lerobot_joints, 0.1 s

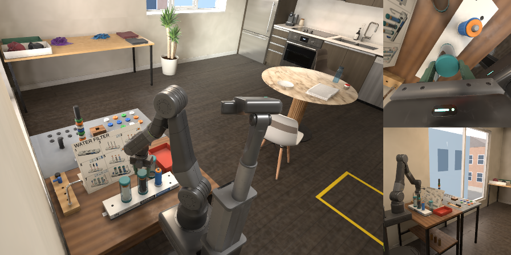R joints -29 25 114 0 41 74, 387 108 181, 0 0 -100, -71 -70 0, 57. Torso joints 479. Base. Camera -510 481 1141, 66 -50 -56, -55 -83 8
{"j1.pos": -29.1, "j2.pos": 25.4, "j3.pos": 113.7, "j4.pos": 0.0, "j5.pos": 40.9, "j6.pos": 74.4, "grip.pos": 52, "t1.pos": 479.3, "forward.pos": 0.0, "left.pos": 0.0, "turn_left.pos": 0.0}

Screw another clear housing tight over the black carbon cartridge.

{"j1.pos": -29.0, "j2.pos": 25.4, "j3.pos": 113.7, "j4.pos": 0.0, "j5.pos": 40.9, "j6.pos": 76.3, "grip.pos": 65, "t1.pos": 479.3, "forward.pos": 0.1, "left.pos": 0.0, "turn_left.pos": 0.0}
